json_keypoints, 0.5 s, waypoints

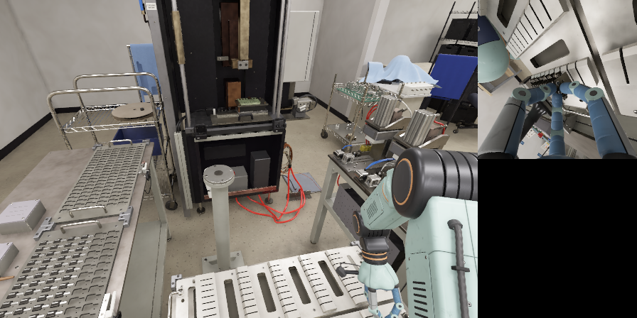R 267 -239 858, -60 2 -80, 38 -87 -31, 8, tips 0 -11 146, 12 7 146, -10 5 147. Base. Camera 60 193 1550, 82 -16 -54, -19 -98 0
{"arm": {"points": [339.0, -242.0, 954.5, 262.2, -227.4, 862.4, 272.8, -251.4, 854.0], "thumb": [0.0, -10.6, 145.8], "index": [11.5, 7.1, 145.7], "middle": [-9.8, 5.4, 146.9]}, "base": [0.0, 0.0, 0.000]}

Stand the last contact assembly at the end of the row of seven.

{"arm": {"points": [338.4, -236.4, 950.0, 263.8, -229.0, 855.8, 272.0, -246.3, 850.0], "thumb": [0.0, -7.5, 144.2], "index": [6.8, 4.8, 143.5], "middle": [-4.9, 3.0, 144.7]}, "base": [0.0, 0.1, 0.000]}
